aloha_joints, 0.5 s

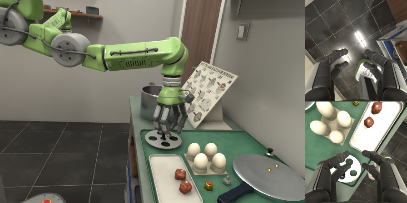R joints 46 -28 89 39 134 118 -79, 349 -518 104, -2 -14 -99, -99 13 0, 29, tips 18 -23 147, 18 23 147, -18 23 146, -18 -22 146. L joints 33 -18 82 54 132 135 -153, 465 436 193, 19 7 -98, 33 -94 0, 40, tips 18 28 147, 18 -28 146, -18 -28 146, -18 28 146. Torso joints 783. Base. Camera -147 -869 409, 70 63 -33, 69 -72 10
[0.583, -0.321, 1.438, 0.942, 2.311, 2.357, -2.674, 0.32, 0.018, 0.028, 0.147, 0.018, -0.028, 0.146, -0.018, -0.028, 0.146, -0.018, 0.028, 0.146, 0.811, -0.480, 1.560, 0.679, 2.343, 2.051, -1.385, 0.23, 0.018, -0.023, 0.147, 0.018, 0.023, 0.147, -0.018, 0.023, 0.146, -0.018, -0.022, 0.146, 0.783, 0.000, 0.000, 0.000]

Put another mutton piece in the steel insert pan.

[0.582, -0.320, 1.438, 0.942, 2.310, 2.357, -2.674, 0.32, 0.018, 0.028, 0.147, 0.018, -0.028, 0.147, -0.018, -0.028, 0.147, -0.018, 0.028, 0.147, 1.052, -0.417, 1.508, 0.595, 2.534, 1.865, -2.048, 0.23, 0.018, -0.022, 0.147, 0.018, 0.023, 0.147, -0.018, 0.022, 0.147, -0.018, -0.022, 0.146, 0.783, 0.000, 0.000, 0.000]
